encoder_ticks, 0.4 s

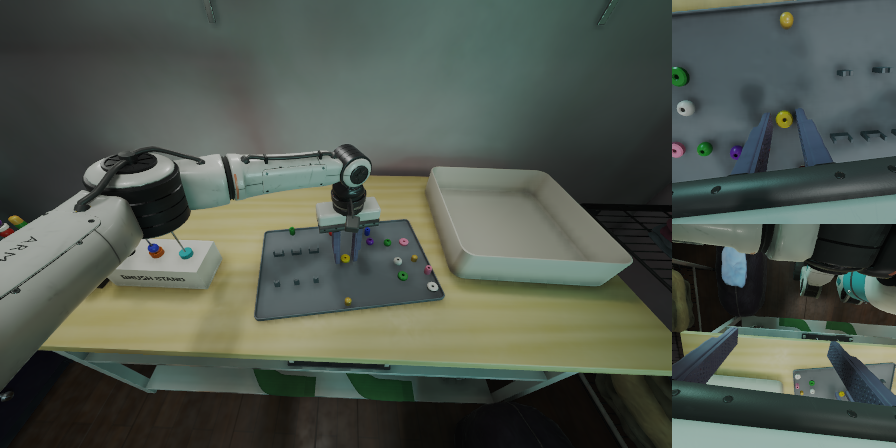R joints 157 70 -99 129 -34 115 -110, 201 -280 355, 0 0 -100, 0 100 0, 128. L joints 85 8 -98 64 89 -80 74, 536 25 19, 0 0 -100, -29 96 0, 33. Torso joints 332. Base. Camera 152 9 505, 71 8 -70, 11 -99 0
3838,2844,926,3511,1657,3358,801,128,3017,2134,936,2779,3063,1133,2890,33,332,0,0,2048

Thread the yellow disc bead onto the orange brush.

3838,2844,926,3511,1657,3358,801,128,3017,2134,936,2779,3063,1133,2889,0,332,0,0,2048
